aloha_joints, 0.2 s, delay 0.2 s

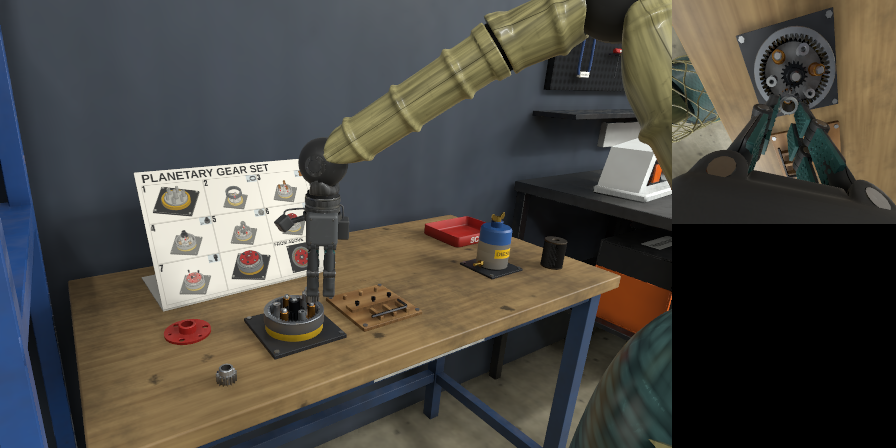R joints 148 10 27 103 -27 -54 160, 715 -67 100, 0 0 -100, 82 -57 0, 22. Torso joints 469. Base. Camera 66 376 473, 77 -56 -31, -58 -81 3
[2.578, 0.169, 0.472, 1.790, -0.469, -0.950, 2.795, 0.20, 0.469, 0.000, 0.000, 0.000]

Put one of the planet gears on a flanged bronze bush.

[2.590, 0.130, 0.428, 1.802, -0.409, -0.904, 2.740, 0.00, 0.469, 0.000, 0.000, 0.000]
